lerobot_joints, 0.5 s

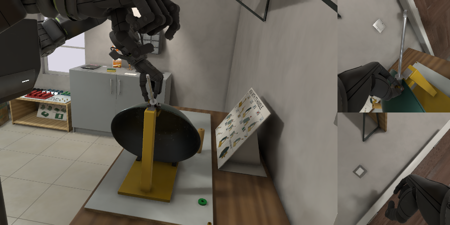R joints 73 60 -42 114 40 -69 45, 601 -282 508, 64 0 -77, 77 0 64, 10, tips 14 23 90, 14 56 92, 5 36 62, -9 34 55, -18 33 50. L joints 128 36 -125 119 73 -55 81, 509 99 318, 0 0 -100, -99 14 0, 1, tips 12 -29 105, 13 -48 106, 6 -36 57, -8 -34 51, -18 -34 46. Torso joints 787. Base. Camera 661 -631 538, -12 94 -33, 99 15 8
{"right_j1.pos": 73.0, "right_j2.pos": 59.5, "right_j3.pos": -41.6, "right_j4.pos": 113.6, "right_j5.pos": 40.0, "right_j6.pos": -68.6, "right_j7.pos": 44.7, "right_grip.pos": 13, "right_thumb_x.pos": 14.2, "right_thumb_y.pos": 23.4, "right_thumb_z.pos": 90.2, "right_index_x.pos": 14.3, "right_index_y.pos": 56.1, "right_index_z.pos": 92.1, "right_middle_x.pos": 5.2, "right_middle_y.pos": 36.2, "right_middle_z.pos": 61.8, "right_ring_x.pos": -8.6, "right_ring_y.pos": 34.0, "right_ring_z.pos": 55.4, "right_little_x.pos": -17.7, "right_little_y.pos": 32.5, "right_little_z.pos": 50.0, "left_j1.pos": 127.8, "left_j2.pos": 35.9, "left_j3.pos": -125.0, "left_j4.pos": 118.7, "left_j5.pos": 72.5, "left_j6.pos": -55.1, "left_j7.pos": 80.7, "left_grip.pos": 1, "left_thumb_x.pos": 12.3, "left_thumb_y.pos": -28.8, "left_thumb_z.pos": 104.9, "left_index_x.pos": 13.3, "left_index_y.pos": -47.5, "left_index_z.pos": 106.0, "left_middle_x.pos": 5.5, "left_middle_y.pos": -36.4, "left_middle_z.pos": 57.3, "left_ring_x.pos": -7.9, "left_ring_y.pos": -34.3, "left_ring_z.pos": 51.0, "left_little_x.pos": -18.2, "left_little_y.pos": -34.0, "left_little_z.pos": 46.0, "t1.pos": 786.8, "forward.pos": 0.0, "left.pos": 0.0, "turn_left.pos": 0.0}

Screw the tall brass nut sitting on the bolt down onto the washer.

{"right_j1.pos": 73.1, "right_j2.pos": 59.5, "right_j3.pos": -41.6, "right_j4.pos": 113.5, "right_j5.pos": 40.0, "right_j6.pos": -68.6, "right_j7.pos": 44.7, "right_grip.pos": 12, "right_thumb_x.pos": 14.3, "right_thumb_y.pos": 23.5, "right_thumb_z.pos": 90.2, "right_index_x.pos": 14.2, "right_index_y.pos": 56.0, "right_index_z.pos": 92.1, "right_middle_x.pos": 5.2, "right_middle_y.pos": 36.1, "right_middle_z.pos": 61.2, "right_ring_x.pos": -8.7, "right_ring_y.pos": 34.1, "right_ring_z.pos": 54.9, "right_little_x.pos": -18.1, "right_little_y.pos": 32.7, "right_little_z.pos": 49.3, "left_j1.pos": 127.8, "left_j2.pos": 35.9, "left_j3.pos": -125.1, "left_j4.pos": 118.8, "left_j5.pos": 72.6, "left_j6.pos": -55.1, "left_j7.pos": 80.8, "left_grip.pos": 0, "left_thumb_x.pos": 14.3, "left_thumb_y.pos": -34.8, "left_thumb_z.pos": 102.9, "left_index_x.pos": 14.1, "left_index_y.pos": -40.7, "left_index_z.pos": 103.8, "left_middle_x.pos": 5.5, "left_middle_y.pos": -36.3, "left_middle_z.pos": 57.1, "left_ring_x.pos": -7.9, "left_ring_y.pos": -34.4, "left_ring_z.pos": 50.9, "left_little_x.pos": -18.0, "left_little_y.pos": -34.0, "left_little_z.pos": 45.9, "t1.pos": 786.8, "forward.pos": 0.0, "left.pos": 0.0, "turn_left.pos": 0.0}
